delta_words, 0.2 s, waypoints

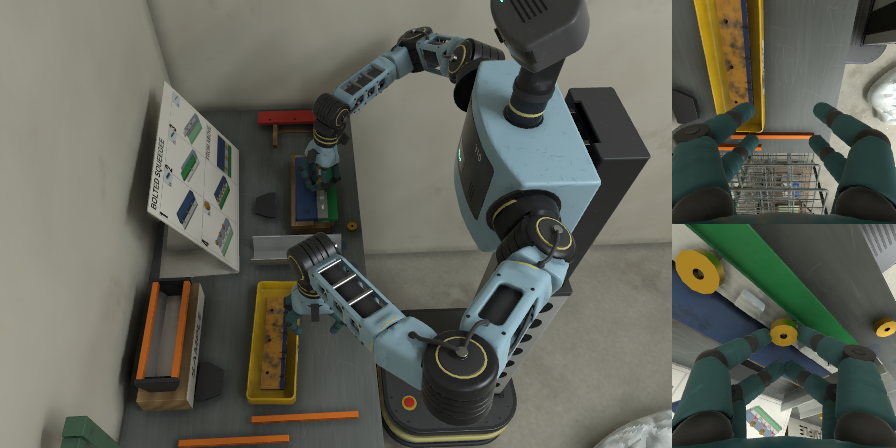R -42 1058 937, -18 97 -18, 74 1 -68, 21, tips 17 -18 130, 19 19 130, -19 6 127, -19 -6 126. L -31 950 486, 0 100 0, 100 0 5, 54, tips 19 35 131, 19 -35 131, -19 -35 130, -19 34 131. Base. Camera 1125, 1 80 61, 100 -1 0

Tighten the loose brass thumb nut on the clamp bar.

R away 1 tipaway 0 open 7t500495500i500504500m500505500r500495500 L right 0t500500500i500501501m500500500r500500500 B500500500
